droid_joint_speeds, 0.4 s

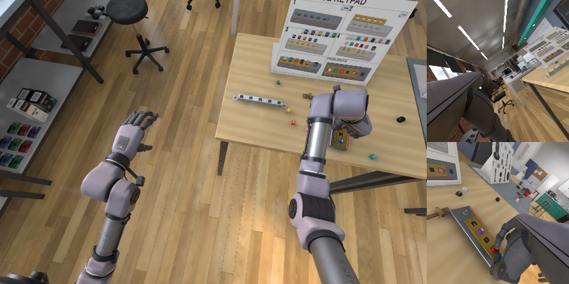R joints 36 3 70 -34 -96 71, 597 -397 60, 1 0 -100, 19 -98 0, 4, tips 15 30 109, 21 54 111, 5 45 63, -12 42 56, -28 39 51. L joints -25 11 138 7 -36 6, 428 271 108, 63 -10 -77, -77 5 -63, 96, tips 15 12 123, 26 -105 124, 5 -106 125, -16 -106 122, -40 -102 103. Torso joints 455. Base. Camera 215 11 683, 36 7 -93, 20 -98 0

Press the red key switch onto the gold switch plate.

[0.19, 0.04, -0.45, -0.02, -0.19, 0.66, 1.00, 0.000, 0.000, 0.000, 0.000, 0.000, 0.000, 0.000, 0.000, 0.000, 0.000, 0.000, 0.000, 0.000, 0.000, 0.000, 0.00, 0.00, 0.00, 0.00, 0.00, 0.00, 0.00, 0.000, 0.000, 0.000, 0.000, 0.000, 0.000, 0.000, 0.000, 0.000, 0.000, 0.000, 0.000, 0.000, 0.000, 0.000, 0.000, 0.000, 0.000, 0.000]
